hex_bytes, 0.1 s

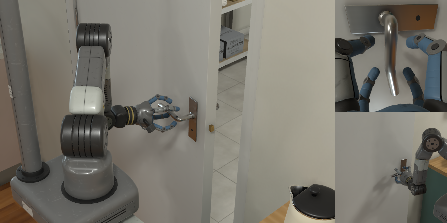R 11 928 1508, 90 17 41, -40 70 59, 61, tips 0 -39 123, 36 0 123, 0 36 123, -36 0 123. Camera 1950, 0 52 85, 100 0 0

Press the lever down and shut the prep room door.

80B8058638297F678C8508008008007E68007FB8007E67FB81A8007FB
